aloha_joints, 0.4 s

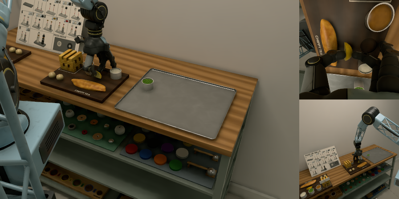R joints -13 50 -26 103 33 41 -12, 692 -62 912, -9 4 -99, 93 -35 -10, 15, tips 0 -21 158, 30 95 177, 0 17 160, -30 98 175. Torso joints 607. Camera -404 -405 1600, 80 8 -60, 10 -99 1
[-0.230, 0.865, -0.457, 1.801, 0.584, 0.721, -0.212, 0.10, 0.000, -0.021, 0.158, 0.030, 0.095, 0.177, 0.000, 0.017, 0.160, -0.030, 0.098, 0.175, 0.607]

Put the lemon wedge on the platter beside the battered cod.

[-0.230, 0.898, -0.459, 1.793, 0.617, 0.706, -0.238, 0.00, 0.000, -0.019, 0.157, 0.030, 0.106, 0.171, 0.000, 0.012, 0.157, -0.030, 0.106, 0.171, 0.607]
